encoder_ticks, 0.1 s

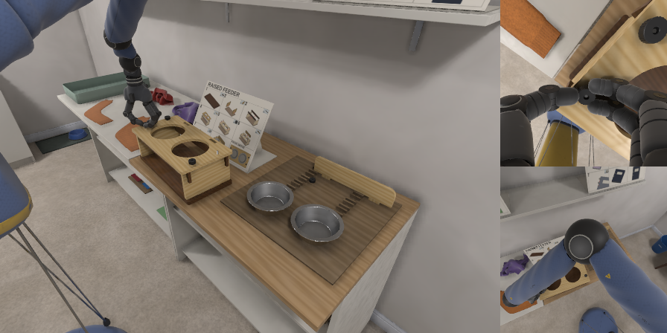R joints 112 -8 -129 94 -46 19 -103, 699 203 155, 0 0 -100, 41 -91 -1, 11, tips 0 -17 157, 15 15 159, -15 16 159. Torso joints 781. Base. Camera 55 -794 685, 68 48 -56, 57 -82 0
3324,1962,577,3115,1519,2267,873,11,0,-17,157,15,15,159,-15,16,159,781,0,0,2048

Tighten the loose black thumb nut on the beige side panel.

3288,1986,629,3104,1448,2240,1154,0,0,-5,150,15,4,153,-15,5,154,781,0,0,2048
